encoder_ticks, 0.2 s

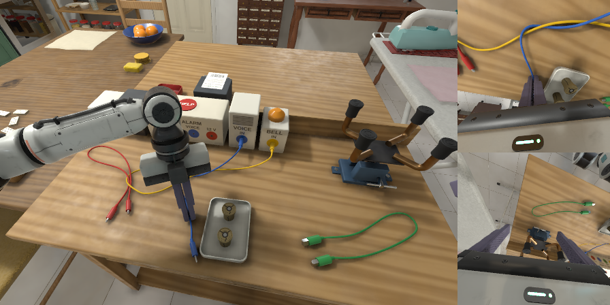R joints 53 83 -28 123 91 -96 26, 407 -368 210, 34 7 -94, -21 98 0, 128. L joints 62 41 -69 106 88 -98 -91, 371 148 17, -26 -13 -96, 45 -89 0, 3. Torso joints 318. Base. Head 10 47. Camera 149 14 487, 67 12 -73, 18 -98 0
2655,2989,1731,3449,3088,956,2343,128,2758,2515,1258,3250,3047,938,1009,3,318,0,0,2048,2163,2583

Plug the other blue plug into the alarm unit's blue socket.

2656,2989,1731,3449,3087,955,2343,128,2758,2552,1270,3246,3057,931,971,0,318,0,0,2048,2164,2583
